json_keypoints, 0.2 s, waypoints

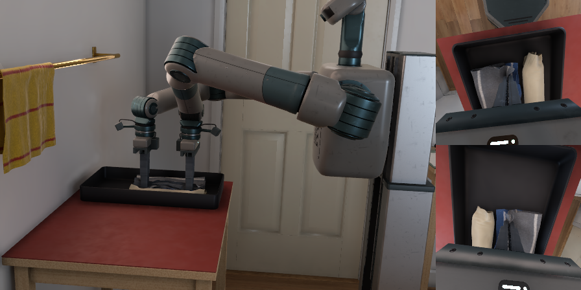R 671 -131 30, 0 0 -100, 1 -100 0, 4. L 519 -132 29, 0 0 -100, -1 100 0, 3. Base. Camera 275 1408 539, 10 -97 -23, -99 -11 3
{"right": {"points": [670.4, -130.9, 149.8, 670.6, -118.7, 29.8, 670.9, -142.4, 29.8]}, "left": {"points": [518.2, -132.1, 149.3, 518.6, -119.9, 29.4, 519.0, -143.2, 29.3]}, "base": [0.0, 0.0, 0.000]}

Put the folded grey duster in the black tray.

{"right": {"points": [670.5, -119.3, 154.4, 670.7, -96.2, 34.5, 671.2, -141.4, 34.3]}, "left": {"points": [518.1, -120.7, 154.5, 518.3, -97.4, 34.6, 518.9, -142.7, 34.4]}, "base": [0.0, 0.6, 0.000]}
